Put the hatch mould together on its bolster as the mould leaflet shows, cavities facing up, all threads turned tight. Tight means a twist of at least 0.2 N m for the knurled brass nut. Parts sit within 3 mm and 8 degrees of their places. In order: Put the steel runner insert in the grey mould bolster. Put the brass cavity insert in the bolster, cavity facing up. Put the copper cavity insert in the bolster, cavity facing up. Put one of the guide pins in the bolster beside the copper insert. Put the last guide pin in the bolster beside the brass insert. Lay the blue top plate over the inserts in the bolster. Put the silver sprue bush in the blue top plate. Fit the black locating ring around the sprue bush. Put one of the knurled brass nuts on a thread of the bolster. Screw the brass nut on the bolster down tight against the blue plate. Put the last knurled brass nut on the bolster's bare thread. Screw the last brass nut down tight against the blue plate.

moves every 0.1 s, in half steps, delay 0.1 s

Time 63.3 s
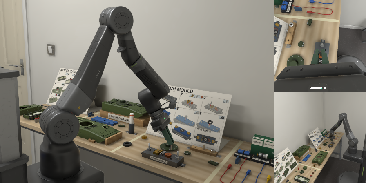C514 R543633542546587480461500408009e482501521

R483520484
R493512494498502500500
hold
hold
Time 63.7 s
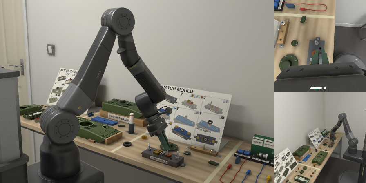C514 R540637539545587478457499410009e483502522

hold
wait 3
R505500497
R512504492
R519506490
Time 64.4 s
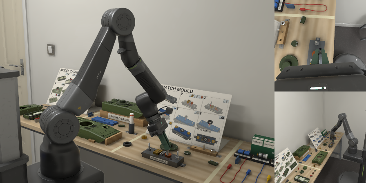C514 R541637539545587478457499410009e484502522

R519506490
R512510492
R505512497
R500512500
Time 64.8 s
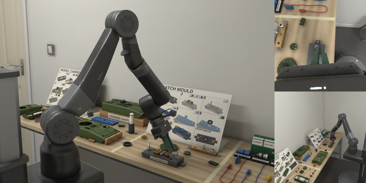C514 R544639537545587478457499410009e487504521

R498510500
R498514500
R498516500
R498512500
